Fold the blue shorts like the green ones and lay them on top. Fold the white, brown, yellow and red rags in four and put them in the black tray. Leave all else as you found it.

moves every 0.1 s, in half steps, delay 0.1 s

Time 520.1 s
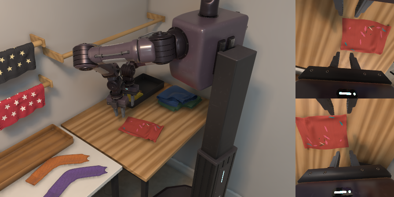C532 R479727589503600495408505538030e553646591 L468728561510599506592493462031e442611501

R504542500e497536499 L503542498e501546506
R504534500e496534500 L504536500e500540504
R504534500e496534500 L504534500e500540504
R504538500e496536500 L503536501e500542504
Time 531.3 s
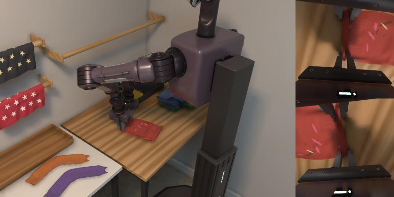C532 R479751588504600495408505538017e553666590 L470750562510599506592493462013e443634503

R510502496
R510502496
R511502498
hold
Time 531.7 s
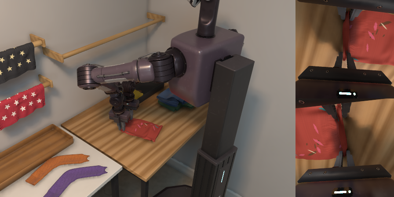C532 R480751588504600495408505538011e553667590 L470750562510599506592493462013e443634503

hold
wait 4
R508502498500500500494 L504504495500500500493
R508504498500500500494 L506504494500500500493
R508504498500498500494 L506504494500500500493
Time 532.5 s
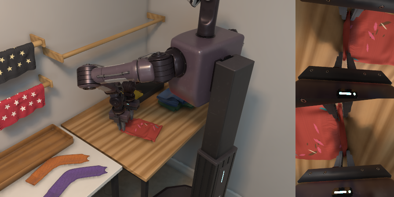C532 R480751588504600495408505538011e554667590 L470750562510599506592493462013e443634503

hold
hold
R504502500 L501504497498500501500
R506498501 L501500497
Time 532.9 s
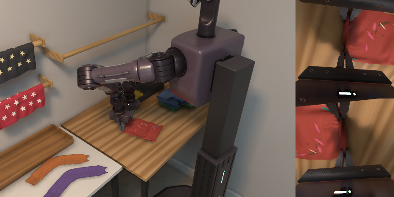C532 R481750587504600495408505538007e554668590 L470750561510599506592493462005e443634503

R506492501 L501494497
R504482500 L501484497
R506472499 L503474498
R508466498 L507466496
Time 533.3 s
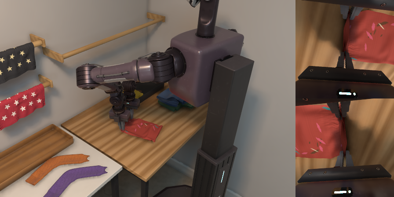C532 R481748587504600495407505538007e555668590 L470748561510599506592493462004e442633503

R509466499 L509464495
R507478500 L505478497
R504492500
hold
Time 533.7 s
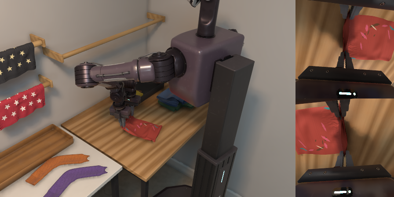C532 R482743587503600495408505538007e555668590 L471743561510599506592493462004e441630500

hold
R504496500 L504498500
R504490500e497488499 L504490500e500488507
R504476500e497474499 L502476499e500474507
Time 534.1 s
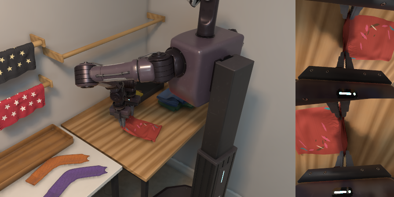C532 R482742587504600495407505538007e555668590 L471742561510599506592493462004e441630500

R504462500e496460500 L502462499e500464504
R504450500e496454500 L503452498e500458500
R504444500e494452501 L503446498e500454500
R503452498e494454501 L502452499e499458503
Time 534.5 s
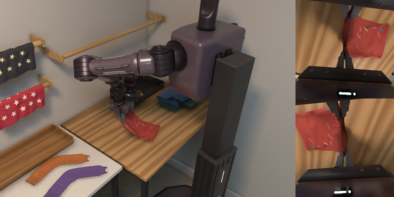C532 R482733587504600495408505538007e555661590 L471733561510599506592493462004e441623500

R503460501e496456500 L502460499e500462504
R503460501e496456500 L502462499e500462504
R504460500e497456502 L502462499e500462504
R504460500e497456502 L502460499e499462503
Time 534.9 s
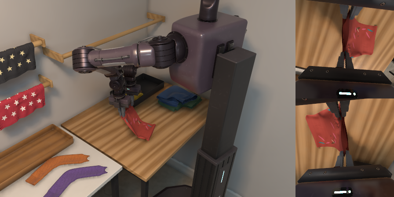C532 R482724587504600495408505538007e555652590 L471724561510599506592493462004e441613500

R504460500e497456502 L503460498e500462504
R504470500e498458501 L503470498e501466506
R503484501e498472501 L503484501e502480508
hold
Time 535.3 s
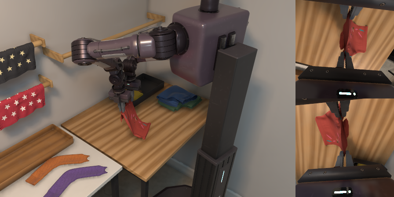C532 R482717587504600495407505538007e555643590 L471717561510599506592493462004e441605500

L502500499
R504498500 L502498499
hold
hold
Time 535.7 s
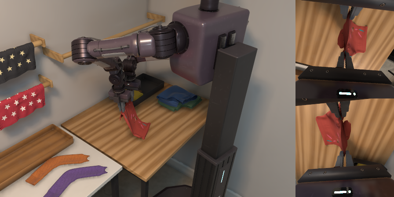C532 R482717587504600495408505538007e555642590 L471717561510599506592493462004e441604501

hold
hold
hold
hold
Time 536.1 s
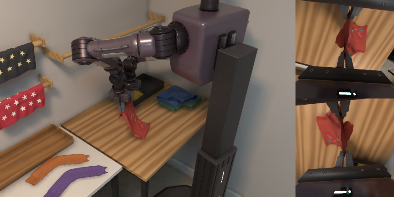C532 R482717587504600495408505538007e555642590 L471717561510599506592493462004e441604501

Re492486510
Re488474522
R503496501e483468527
Re482468525
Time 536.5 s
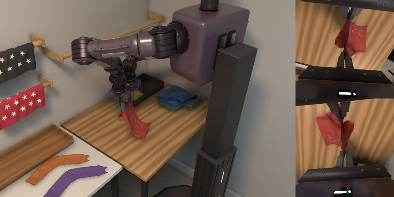C532 R482717587504600495407505537007e554640592 L471717561510599506592493462004e441604501

Re484466524
Re484466519
Re484466517
Re483464515
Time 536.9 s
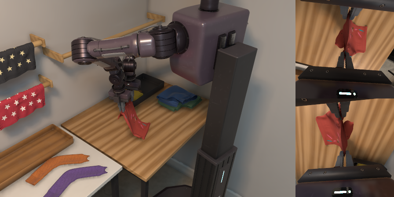C532 R482717587504600495408505538007e552634598 L471717561510599506592493462004e441604501

Re482464513
Re483464510
Re482464509
Re483462506
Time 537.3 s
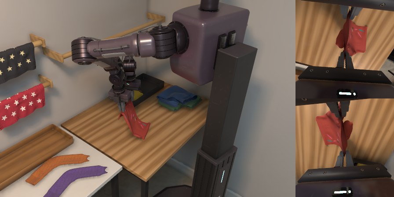C532 R482717587504600495408505538007e549626602 L471717561510599506592493462004e441604501

Re480462503
Re482462502
Re484464501 L503498498
R514492496502502503500 L511492495502500503500
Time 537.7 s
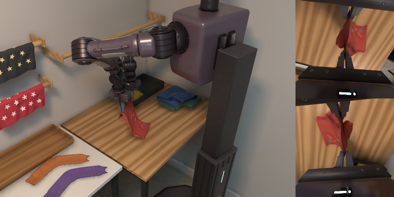C532 R482717587504600495408505538007e546618604 L471717561510599506592493462004e441604501

R525486491504502510500 L523486491504500510500
R538476486506502513500e538490550 L535476488506502517500
R546466483508502516500e545484554 L544466484508502521500
R548460482507500519500 L545460482508500521500
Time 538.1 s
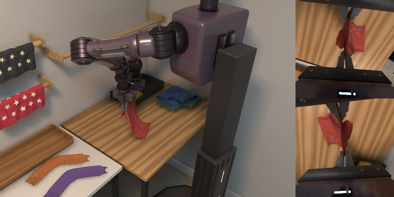C532 R487713585496600499408497539007e551614612 L476713559501600509592503461004e441603500

R545454482508500521500 L543456483508500521500
R536450485507500519500 L537450487508500521500
R525448491507500519500 L525448491507500519500
R513444499508500516500e522468524 L513446499508500516500e505480535
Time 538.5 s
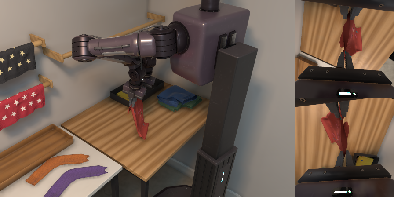C532 R496703581481598505410480539003e561611623 L485703555486598516590519462004e441602502

R505444504506502513500e510460517 L503444505507502515500
R496446509505502511500e507464512 L494446509506502513500
R490452511505502511500 L488452512506502510500
R488462512505502509500 L487460513504502507500
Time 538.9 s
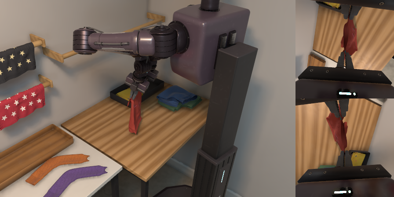C532 R496691583470595509413469539003e565604627 L484691557476595522587531462004e442597508

R491472508503500505500 L489472509501502506500e501476509
R495484503 L496486505500500504500e502480515
R501494502 L501494502
hold
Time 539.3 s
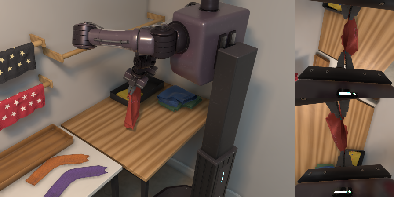C532 R493686584467594511414466538003e566601628 L482686559473593523586534462004e442592509

hold
hold
hold
hold
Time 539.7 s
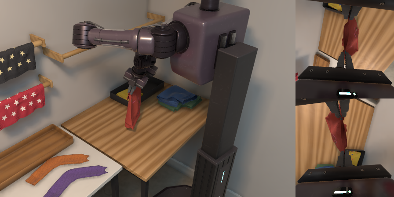C532 R493686584467594511414466538003e566600628 L482686559473593523586534462004e442592510

hold
hold
hold
hold
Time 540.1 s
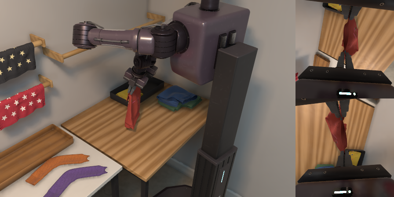C532 R494686584467594511414466538003e566600628 L482686559473593523586534462004e442592510

hold
hold
hold
hold
